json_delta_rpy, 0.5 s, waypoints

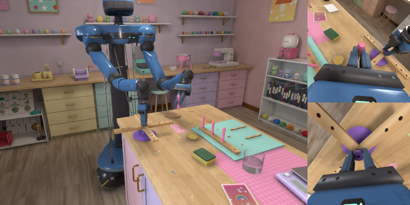R 686 -31 89, 0 0 -100, -83 55 0, 29. L 748 161 208, 59 -59 -55, -71 -71 0, 12. Base. Camera 1738 -382 594, -88 35 -33, 37 93 -1

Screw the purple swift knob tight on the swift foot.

{"right": {"position": {"x": 2.6, "y": 1.8, "z": -0.4}, "rotation": {"roll": -0.1, "pitch": 0.0, "yaw": -67.5}, "grip": 0.01}, "left": {"position": {"x": 1.2, "y": 0.8, "z": -1.2}, "rotation": {"roll": 0.0, "pitch": 0.1, "yaw": 0.0}, "grip": 0.00}, "base": {"forward": 0.1, "left": 0.0, "turn_left": 0.0}}
